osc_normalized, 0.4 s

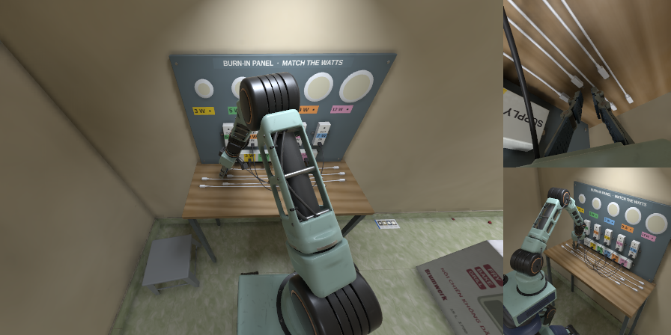R 583 266 33, 17 34 -93, -91 41 -1, 22. Base. Camera -1 133 683, 69 -1 -72, -2 -100 0

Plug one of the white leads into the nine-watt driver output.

[0.000, -0.132, -0.001, 0.000, 0.000, 0.000, 0.54, 0.000, 0.000, 0.000]
